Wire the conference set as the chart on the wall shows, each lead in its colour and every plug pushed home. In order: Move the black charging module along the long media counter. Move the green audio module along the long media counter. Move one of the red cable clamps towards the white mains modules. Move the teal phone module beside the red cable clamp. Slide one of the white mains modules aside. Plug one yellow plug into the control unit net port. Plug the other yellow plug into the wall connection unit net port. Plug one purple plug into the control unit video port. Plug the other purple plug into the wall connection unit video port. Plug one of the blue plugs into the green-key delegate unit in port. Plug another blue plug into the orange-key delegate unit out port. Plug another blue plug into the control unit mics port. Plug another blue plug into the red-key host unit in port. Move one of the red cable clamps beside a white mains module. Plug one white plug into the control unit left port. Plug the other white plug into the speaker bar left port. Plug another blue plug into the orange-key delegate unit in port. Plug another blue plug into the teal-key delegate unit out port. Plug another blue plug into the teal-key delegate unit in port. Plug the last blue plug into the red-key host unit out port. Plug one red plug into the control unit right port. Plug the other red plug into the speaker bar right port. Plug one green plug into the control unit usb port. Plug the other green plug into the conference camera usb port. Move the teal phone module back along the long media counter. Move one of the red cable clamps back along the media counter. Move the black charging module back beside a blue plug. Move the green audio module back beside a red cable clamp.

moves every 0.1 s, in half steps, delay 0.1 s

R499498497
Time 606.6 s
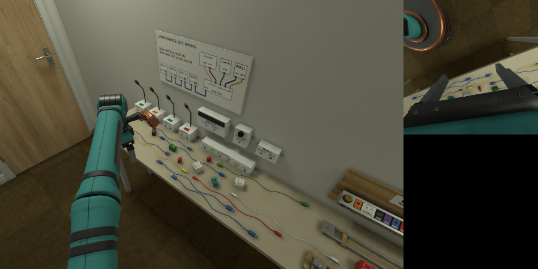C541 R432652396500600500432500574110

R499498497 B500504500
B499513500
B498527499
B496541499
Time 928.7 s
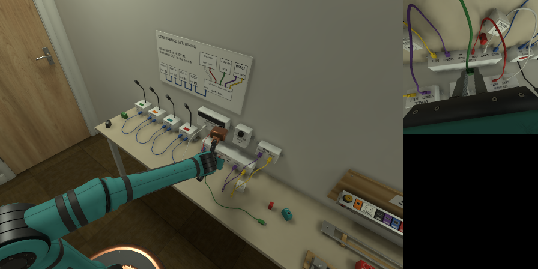C541 R532684419530566569409500540016

R545632550501538498500
R544616552501530498500
R542594553501522498500
R534564545
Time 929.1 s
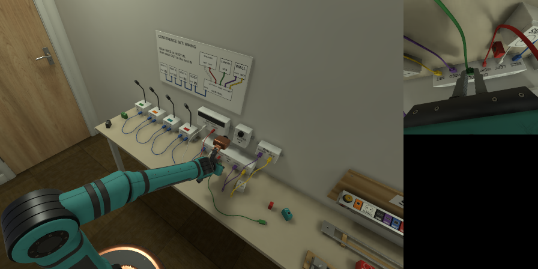C541 R539704427543565562418500557016

R526540531
R515520519
R509508511500502500500
R504502506
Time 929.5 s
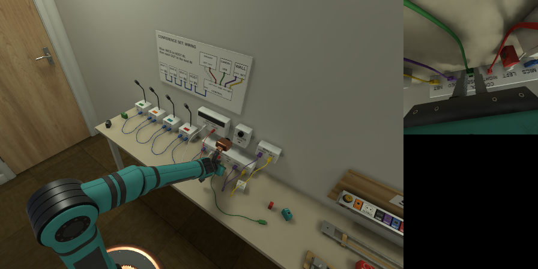C541 R543711432546565561420501560016

R503500503
hold
hold
hold
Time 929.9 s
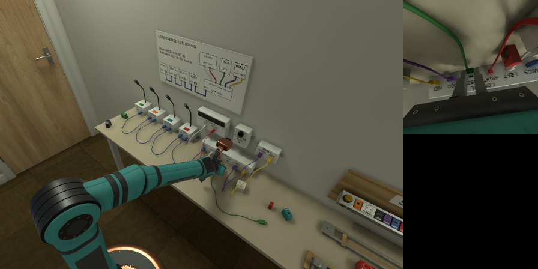C541 R543711433546565560420501560016

hold
hold
hold
R499500497
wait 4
R503496499
R506496502502500501500
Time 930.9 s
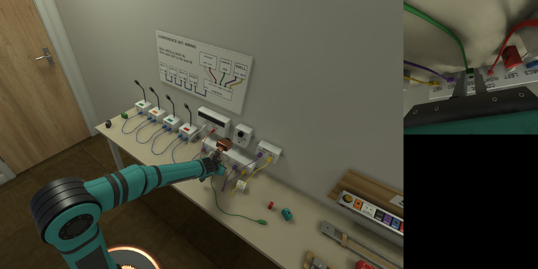C541 R543712433546565560420501560016

R509496505
R510496507
R510496507
R510496507
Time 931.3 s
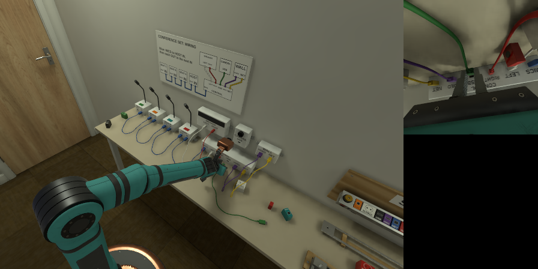C541 R545711434546565561420500560016

R510494507
R512494508502498501500
R512494508
R512494508
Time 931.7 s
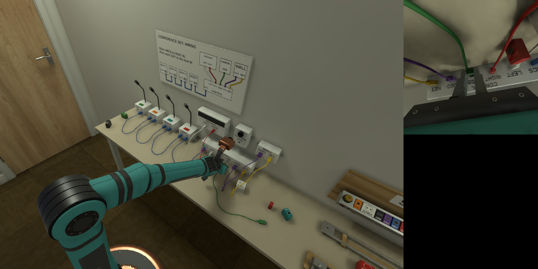C541 R547711435545565561420500560016

R512496508
R510496507
R510498509
R510496509
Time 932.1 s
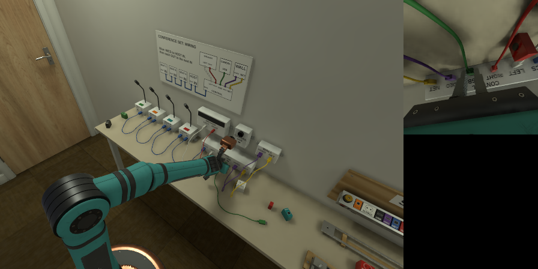C541 R549711437545565562420499559016

R509496511
R509496511
R509496511
R508498513
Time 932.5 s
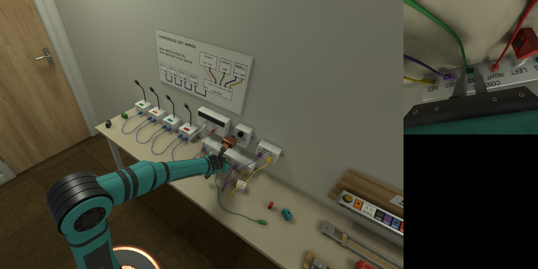C541 R550711438545565561420499559016

R510498514
R512498514
R512498514
hold
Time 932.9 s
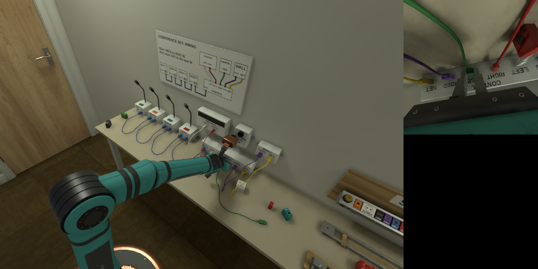C541 R551711439544565561419499559016

R498498499500500500500
R498498499501500498500
hold
hold
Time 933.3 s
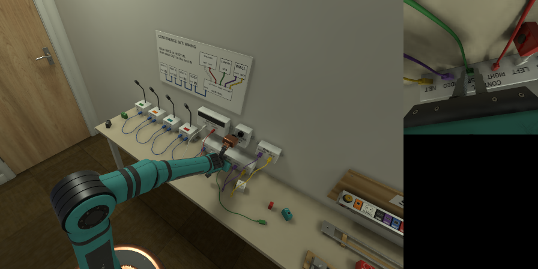C541 R551711440544566561420499559016

hold
hold
R500498500502500501515
hold
hold
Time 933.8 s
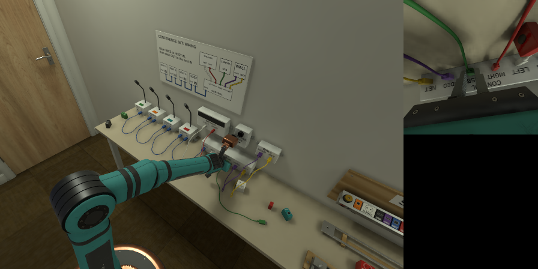C541 R551711440545565561420499560029

R499496497501500498500
hold
R491486489
R483472475
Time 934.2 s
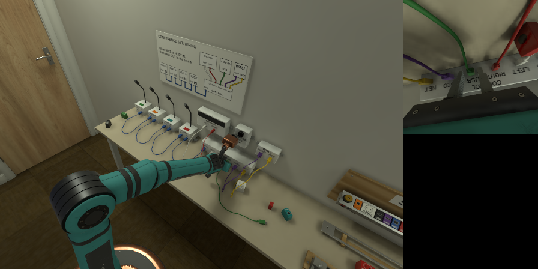C541 R551711440545565562420499560031

R473450453500504500500
R466430430500506500500
R467416407500514500500
R472406390500518500500
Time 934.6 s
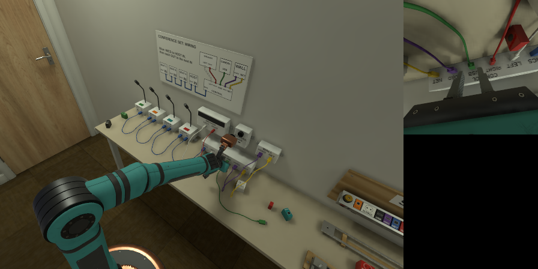C541 R547704433546565561421499561031

R476402379499522502500
R480400374497526501503
R484402369497528501500
R489406364498532499500
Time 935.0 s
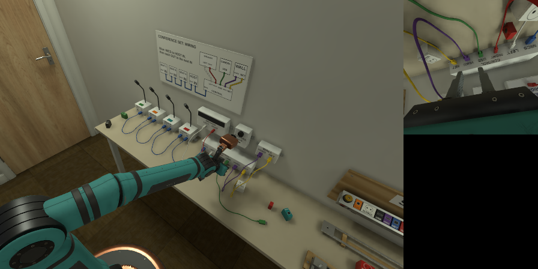C541 R544689415552565555428499569034

R500418357498538499500
R513430351497544501500
R528446349497548501500
R540462349497552501500
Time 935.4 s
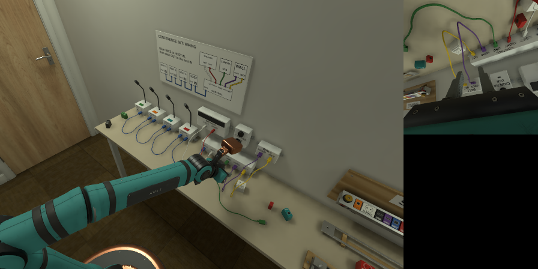C541 R544677394561566544442499582034

R551478355497554501500
R559494362497556501500
R568510375497558501500
R577528386497558501500
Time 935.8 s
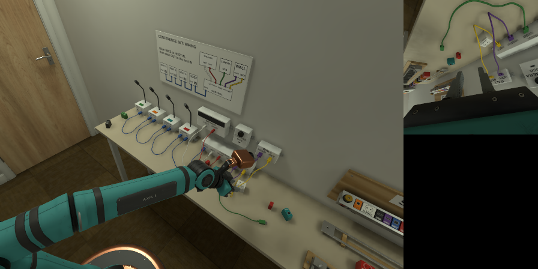C541 R551674372570567526467498594034

R587554406497556501500
R597580428497552501500
R601600455497548501500
R600614476498542499500
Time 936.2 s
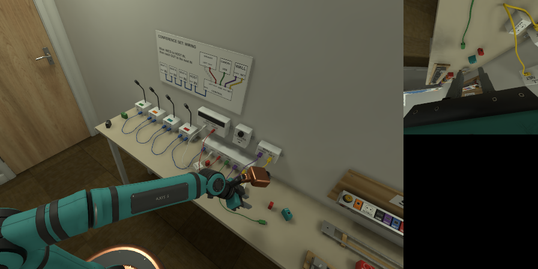C541 R564682358573568505495499600034

R591612492498534499500
R578606498500528500500
R554582501500520500500
R534558500
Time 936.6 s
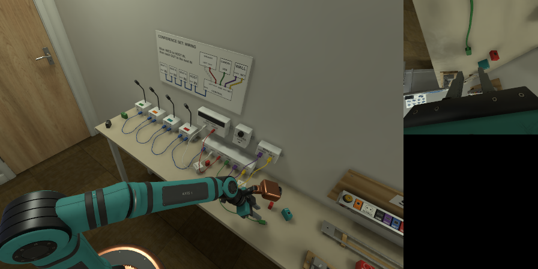C541 R578699356573568491513499599034

R516534501
R506520500
R502512501500502500500
hold
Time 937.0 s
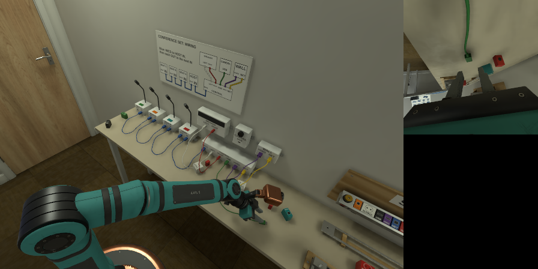C541 R581705356572568488517499599034

hold
hold
hold
R507508498498502499500
R514520496498504499500
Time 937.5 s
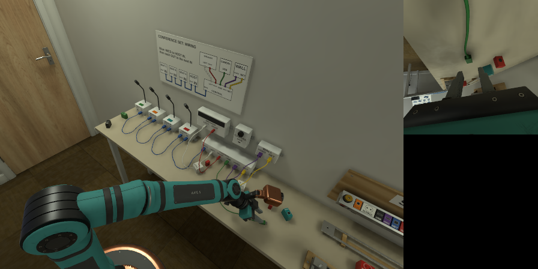C541 R582706357572568488517499598034

R520536496498506499500
R521544494
R514542496500504500500
R508532496
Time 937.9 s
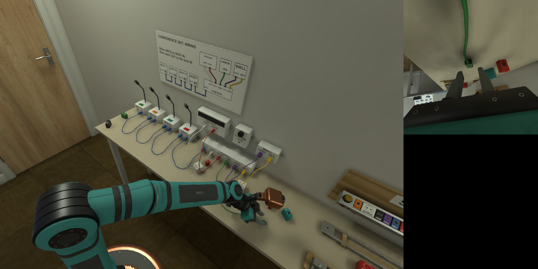C541 R585711356572568485520500598034

R503522499
R498512499
hold
hold
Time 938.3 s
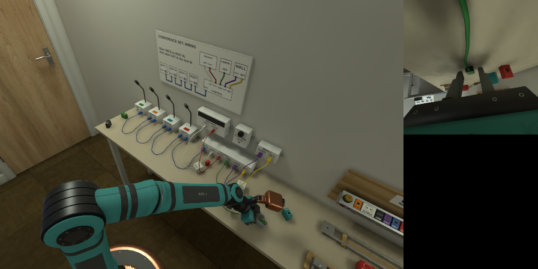C541 R585715356572568485521500598034

R498498499
R498498499500500500466
hold
hold
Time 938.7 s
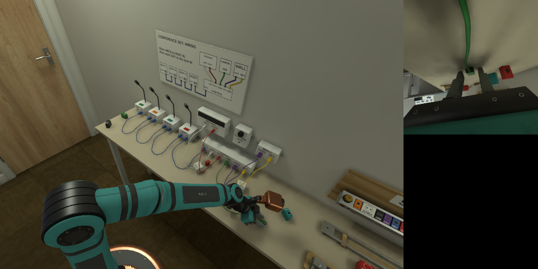C541 R585716356572568485521500598021

hold
R498494499
R497478501
R495458503
R480428508500494500500
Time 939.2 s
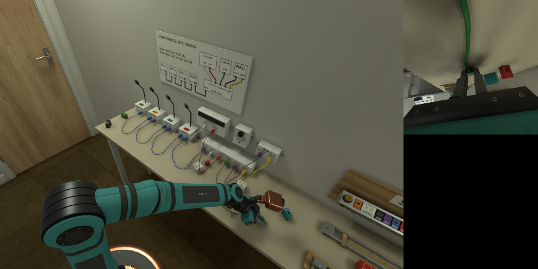C541 R585715356572568485521500598016

R461408517500486500500
R434396529500474500500
R409394540500466500500
R392398547500460500500
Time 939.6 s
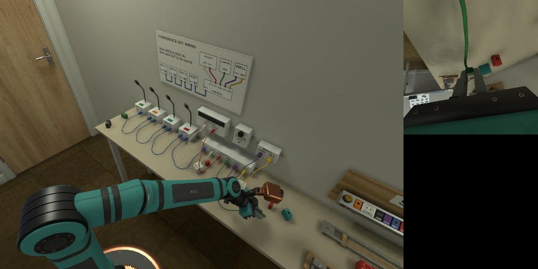C541 R580702359572568490513500599016

R382400552500456500500
R379402555500454500500
R380404558502454501500
R383406569502452501500
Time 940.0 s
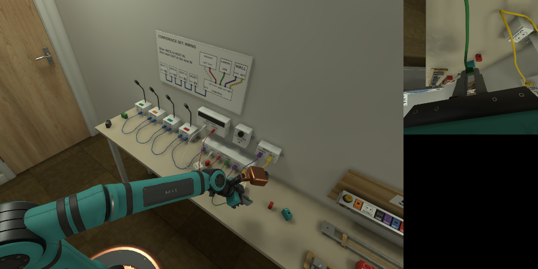C541 R562687366573568506491501600016

R389410582502450501500
R397416599502448501500
R406422615502446501500
R420432630502444501500
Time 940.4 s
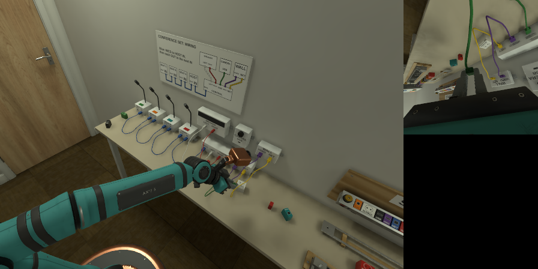C541 R546674379569568524466501594016

R435440643502444501500
R457458652501444503500
R482474658501448503500
R518496653502452501500
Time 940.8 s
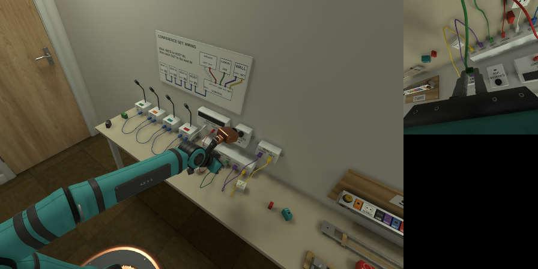C541 R536665400559568542441501581016

R547516646502460501500
R573532633502466501500
R585544622502474501500
R583548607502480501500
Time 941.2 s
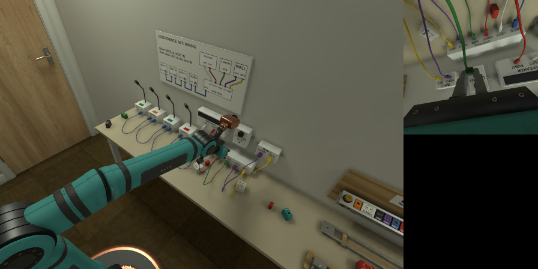C541 R543667422549569554425501567016

R574548591503486499500
R554540566
R535528543
R520516523
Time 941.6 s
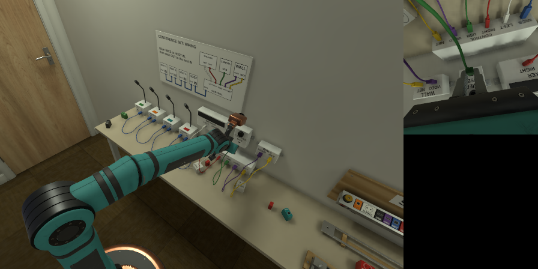C541 R554674435544568558421500561016

R510508514500500500500
hold
hold
hold
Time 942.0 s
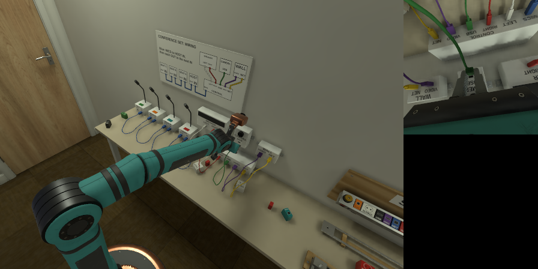C541 R556676438544568558420500561016

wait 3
R502498501
R505498504
R509498505
R510498507
